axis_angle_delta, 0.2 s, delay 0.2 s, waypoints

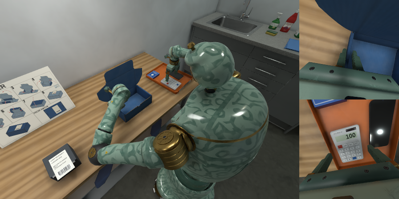R 492 -315 876, 1 0 -100, 5 -100 0, 110. L 552 177 877, 44 1 -90, -2 -100 -2, 18. Base. Camera 30 428 1551, 46 -49 -74, -72 -69 1

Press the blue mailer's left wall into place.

right position: 0.1 0.0 0.0; gripper: 10.9
left position: 0.5 0.1 -4.3; rotation: -0.54 0.35 -0.77 0.1; gripper: 1.2
base: 0.0 0.0 0.0
